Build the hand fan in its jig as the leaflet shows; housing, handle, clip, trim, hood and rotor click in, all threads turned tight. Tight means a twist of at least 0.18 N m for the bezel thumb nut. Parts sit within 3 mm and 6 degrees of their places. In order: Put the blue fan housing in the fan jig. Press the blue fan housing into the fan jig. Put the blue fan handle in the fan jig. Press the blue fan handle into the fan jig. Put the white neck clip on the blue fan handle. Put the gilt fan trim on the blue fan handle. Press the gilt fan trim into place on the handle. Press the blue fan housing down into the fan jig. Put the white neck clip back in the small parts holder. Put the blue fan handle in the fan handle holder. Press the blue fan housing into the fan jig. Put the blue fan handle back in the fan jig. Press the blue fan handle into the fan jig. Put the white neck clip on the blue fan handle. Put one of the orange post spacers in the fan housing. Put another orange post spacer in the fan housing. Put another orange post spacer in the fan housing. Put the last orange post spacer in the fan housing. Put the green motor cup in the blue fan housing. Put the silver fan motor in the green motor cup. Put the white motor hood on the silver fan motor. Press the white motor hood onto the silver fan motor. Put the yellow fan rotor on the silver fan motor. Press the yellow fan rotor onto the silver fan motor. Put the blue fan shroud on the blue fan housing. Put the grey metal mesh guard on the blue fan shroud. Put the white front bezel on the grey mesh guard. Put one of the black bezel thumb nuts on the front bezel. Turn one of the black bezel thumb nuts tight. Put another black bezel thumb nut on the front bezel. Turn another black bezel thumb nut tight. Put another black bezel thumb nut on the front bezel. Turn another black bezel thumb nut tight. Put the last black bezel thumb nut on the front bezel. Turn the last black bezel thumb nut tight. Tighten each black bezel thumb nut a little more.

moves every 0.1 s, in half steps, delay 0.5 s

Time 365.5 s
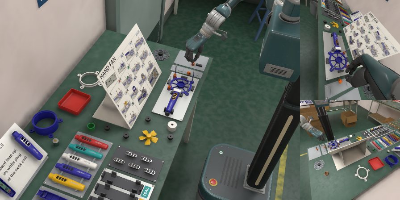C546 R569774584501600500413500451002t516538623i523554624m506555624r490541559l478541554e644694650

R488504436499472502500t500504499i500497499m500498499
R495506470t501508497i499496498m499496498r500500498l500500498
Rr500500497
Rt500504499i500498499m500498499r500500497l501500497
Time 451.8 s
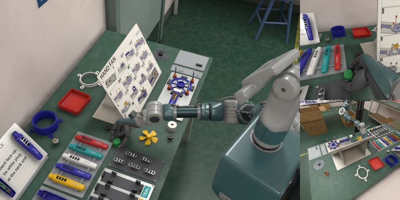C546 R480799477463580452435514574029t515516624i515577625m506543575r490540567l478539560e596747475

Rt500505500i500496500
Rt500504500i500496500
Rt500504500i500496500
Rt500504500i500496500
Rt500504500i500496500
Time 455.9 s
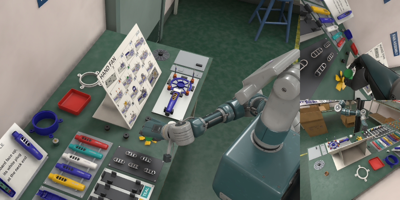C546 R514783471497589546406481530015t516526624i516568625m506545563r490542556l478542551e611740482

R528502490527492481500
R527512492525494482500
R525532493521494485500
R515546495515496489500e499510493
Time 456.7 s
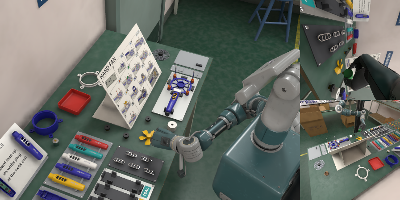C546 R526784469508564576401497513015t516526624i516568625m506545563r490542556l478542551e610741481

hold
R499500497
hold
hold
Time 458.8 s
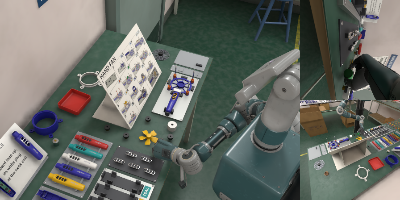C546 R528799469509560579401500511015t516526624i516568625m506545563r490542556l478542551e610745477

Rt500499500i500502500
Rt500498500i500502500
Rt500497500i500502500
Rt500493500i500506500m500499504r500500503l500499503
Ri500505500m500498507r500499504
Rt500495500m500499508r500497505l501498506
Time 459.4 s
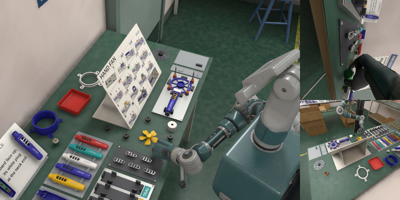C546 R528799469509560579401500511017t515525624i515570625m506545563r490542556l478542551e610745477

Rm500500506r500499505l501499503
Rm500501504r500500504
Rm500501503r500501503l500500502
R501498498496500500500r500500502
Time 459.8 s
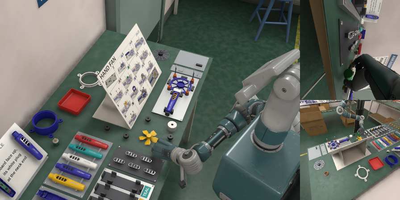C546 R528799469509560579401500511022t515522624i515573625m506544564r490542557l478541551e610745477

R499496502486502503500m500500501r500500502
R500492506475502503500l500500502
R501492509468502504500
R501492507464500504500
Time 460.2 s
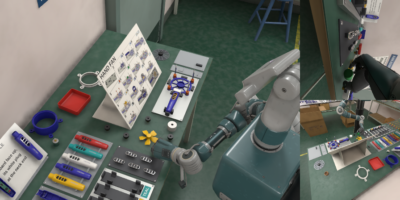C546 R528799469509560579401500511028t515517624i515576625m506543572r490540563l479540556e610745477

R500494504464500504500e529462525
R500494504464500504500
R500494504464500504500l501499500
R502496505461500505500
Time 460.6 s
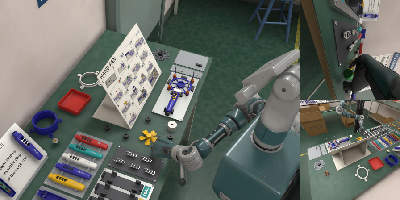C546 R528799470509568573401500512028t515517624i515576625m506544574r490541566l478540558e612743479

R500496504461500505500
R500496504464500504500
R500496504464500504500
R502498505462500503500
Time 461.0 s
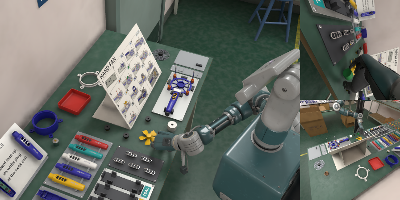C546 R528798471507584553401500513028t515517624i515576625m506544574r490541566l478540559e618736484

R501498507461500505500
R501498507463500506500
R500498504464500504500
R501500503462500503500
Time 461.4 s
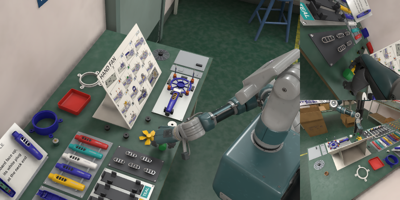C546 R528798471504596528401500513028t515517624i515576625m506544574r490541566l479539559e624729487

R500500504462500503500
R502502505461500505500
R503502503461500505500
R503502503464502504500
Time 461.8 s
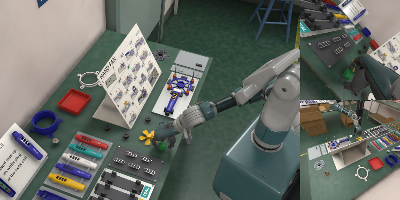C546 R528798472500600502401500513028t515517624i515576625m506544574r490541566l479539559e628723489

R501500503468502504500
R500500500471500503500
R501502498472500504500
R499502497475500503500
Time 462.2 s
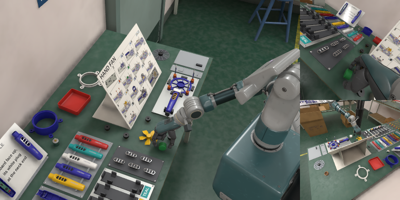C546 R528798472497597475401500512028t515517624i515576625m506544574r490541566l479539559e628718491

R500504500480500502500
R500502500484500502500
R501500498488500502500
R499500497493500501500
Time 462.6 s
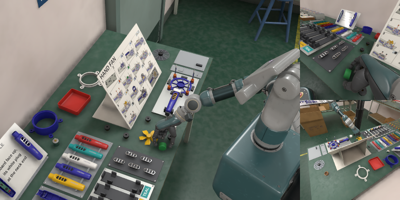C546 R529798473494588453401500514028t515517624i515576625m506544574r490541566l479539559e628719491

R499498497
hold
hold
R501500498
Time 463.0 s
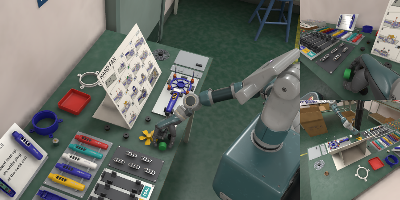C546 R528799473492580440401500514028t515517624i515576625m506544574r490541566l479539559e627724489

hold
hold
hold
Rt500505500i500495500
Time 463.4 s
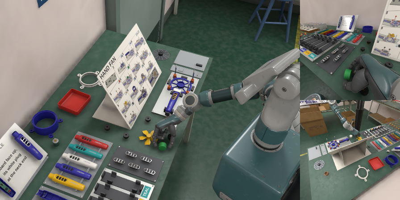C546 R528799473491578438401500514028t515517624i515576625m506544574r490541566l479539559e627725488

hold
Rt500505500i500495500
Rt500504500i500495500
Rt500504500i500495500
Rt500504500i500495500
Rt500505500i500497500
Rt500503499i500496499
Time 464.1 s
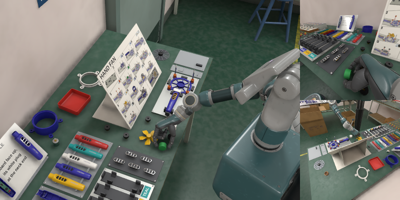C546 R528799473492578438401500514022t515521624i515572625m506544574r490541566l479539559e627725488

Rt500507498i501492498m500500498r500500498l500501498
Rt501511497i502488497m500500497r500500497l501500497
R499494497502500501500m500500497l501500497
R500486496504500500500t501511498i501488497m500500497r500500497l501500497
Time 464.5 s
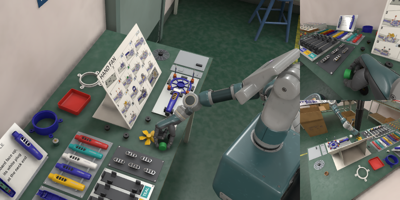C546 R528799473492578438401500514017t515524625i515568626m506544574r490541566l479539559e627725488

R500480496513500499500m500500497r500500497
R500482494523500497500m500500497l500500498
R499486491533500494500t501512497m500500497r500500497l500500498
R499488491537500494500
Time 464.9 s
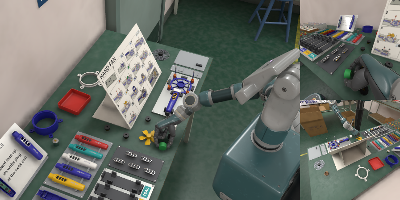C546 R528799473492578438401500514016t515525624i516567625m506544572r490540564l479539557e627725488

R498490488538498497500m500500497r500501497l500501498
R500494489538498497500
R498498488539500495500m500500497
R498498488539502495500m500501498r499501499l500501499
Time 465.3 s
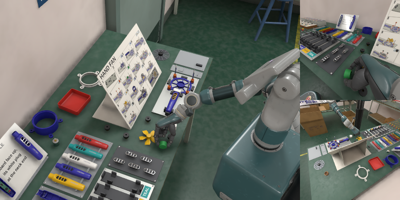C546 R528796473493585447401500514016t515525624i515567625m507544568r490540561l479539554e628721490

R498500488540500497500
R499500491540500497500
R499500493541500496500m500501499r500501499l500501499
R497498492539502495500
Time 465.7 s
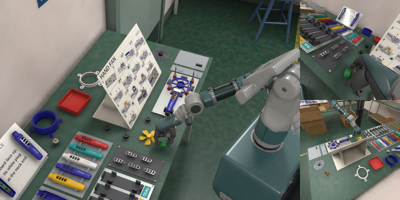C546 R528795472496596471401500513015t515525624i515567625m507544565r490541558l479540552e628714492

R498500490539500495500
R498502490538500497500
R499502491540500497500
R499502491539500495500e471530492
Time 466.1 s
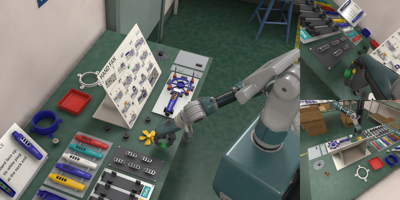C546 R528795471500600499401500513016t515525624i515567625m507545563r490542557l478541551e627718491

R499502491536500496500e469528491
R499502493534500497500
R499504491529500497500
R501506492526500496500
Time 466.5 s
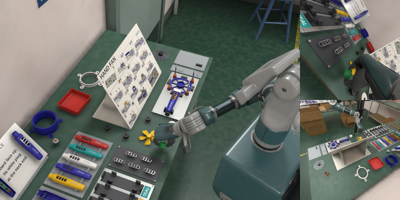C546 R528795471503597526401500513016t515525624i515567625m507546562r490542556l478542551e624725489

R500508494523500497500
R498508495525500497500
R500508494525500497500
R501508492523500497500t500511497
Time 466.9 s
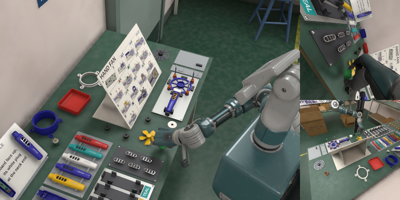C546 R528796471506587549401499513016t515525624i515567625m507546562r490542556l478542551e618731487

R500508494523502497500
R500508496523502497500
R500506496518500499500
R500504496512500498500
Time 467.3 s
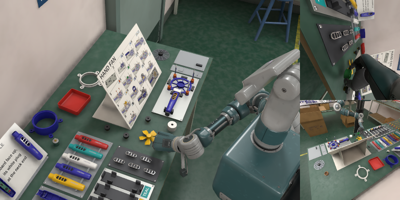C546 R528797470508577564401499513016t515525624i515567625m507546562r490542556l478542551e613737484

R499500497507500499500
hold
R501500498
hold
